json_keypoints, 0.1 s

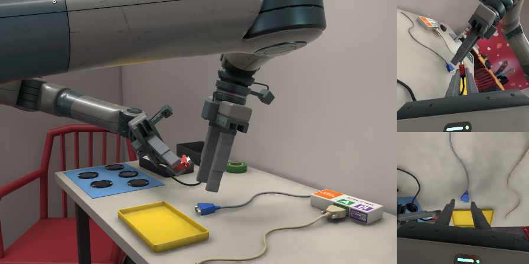R 596 -185 845, -23 13 -97, -39 -92 -3, 49. L 580 -102 862, -18 -96 -23, -55 -9 83, 15. Camera 75 -759 1082, 64 75 -17, 76 -65 0
{"right": {"points": [622.9, -200.6, 960.6, 609.2, -153.3, 845.9, 582.2, -216.7, 843.7]}, "left": {"points": [601.6, 13.2, 889.4, 570.2, -103.3, 876.8, 589.4, -100.1, 848.0]}}

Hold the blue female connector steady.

{"right": {"points": [615.0, -202.2, 938.8, 603.1, -157.1, 823.0, 572.0, -218.6, 822.7]}, "left": {"points": [584.4, 24.3, 889.5, 564.4, -93.3, 873.3, 569.2, -89.6, 853.4]}}
